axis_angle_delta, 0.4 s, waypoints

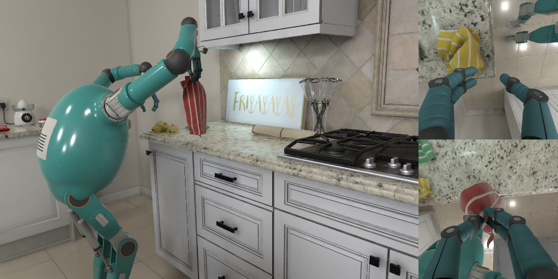R 404 -294 1229, 13 8 -99, -1 -100 -8, 0, tips 0 -12 145, 12 0 146, -12 0 146. L 397 183 1058, 0 -1 -100, -100 8 0, 41, tips 0 30 145, 12 -28 147, -12 -29 146. Base. Camera -504 -1621 1242, 58 79 -19, 80 -60 -3

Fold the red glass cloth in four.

right position: -1.1 -0.4 -0.3; rotation: 0.03 0.11 -0.99 10.6; thumb: 0.0 2.7 -1.5; index: 0.0 -2.0 -1.1; middle: 0.0 -1.8 -1.0
left position: 0.0 0.0 0.0; rotation: -0.10 0.53 -0.84 0.2; gripper: 4.1; thumb: 0.0 0.0 0.0; index: 0.0 0.0 0.0; middle: 0.0 0.0 0.0
base: 0.0 0.0 0.0
